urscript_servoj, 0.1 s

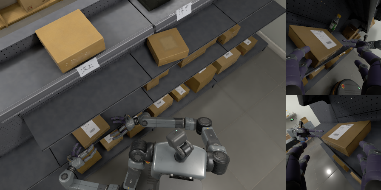R joints 55 -2 -96 90 104 -20 64, 303 469 93, -33 90 -29, 89 19 -42, 151, tips 22 -88 176, 22 88 176, -22 87 176, -22 -88 176. L joints -38 2 84 84 -70 99 -157, 124 641 108, 93 -23 -29, -5 -85 52, 139, tips 22 79 176, 22 -79 176, -22 -79 176, -22 79 176. Torso joints 525. Camera -255 185 1919, 43 5 -90, 14 -99 1
servoj([0.9558, -0.0323, -1.6746, 1.5649, 1.8118, -0.3513, 1.1164]) # right
rq_move(0) # right
set_thumb([0.022, -0.088, 0.176]) # right
set_index([0.022, 0.088, 0.176]) # right
set_middle([-0.022, 0.087, 0.176]) # right
set_ring([-0.022, -0.088, 0.176]) # right
servoj([-0.6612, 0.0321, 1.4619, 1.4733, -1.2202, 1.7236, -2.7448]) # left
rq_move(21) # left
set_thumb([0.022, 0.079, 0.176]) # left
set_index([0.022, -0.079, 0.176]) # left
set_middle([-0.022, -0.079, 0.176]) # left
set_ring([-0.022, 0.079, 0.176]) # left
set_torso([0.525])

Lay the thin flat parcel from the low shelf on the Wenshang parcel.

servoj([0.9085, -0.1431, -1.6494, 1.4157, 1.8279, -0.3824, 1.0555]) # right
set_middle([-0.022, 0.087, 0.177]) # right
servoj([-0.6403, 0.0736, 1.4351, 1.4103, -1.2483, 1.7006, -2.7752]) # left
set_thumb([0.022, 0.080, 0.176]) # left
set_index([0.022, -0.079, 0.175]) # left
set_middle([-0.022, -0.080, 0.176]) # left
set_ring([-0.022, 0.080, 0.176]) # left
